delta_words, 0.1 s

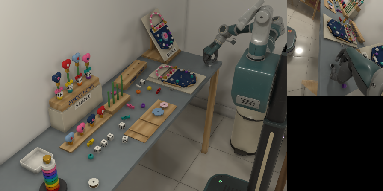R 421 1135 1984, -1 100 1, -88 0 -48, 12, tips 17 28 106, 18 66 108, 6 44 74, -10 41 66, -21 39 60. Base. Camera 1155, 0 57 82, 100 0 0

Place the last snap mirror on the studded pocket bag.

R down 13 tipnear 1 close 1t500500499i499499500m500500499r500500500l500500500 B500500500
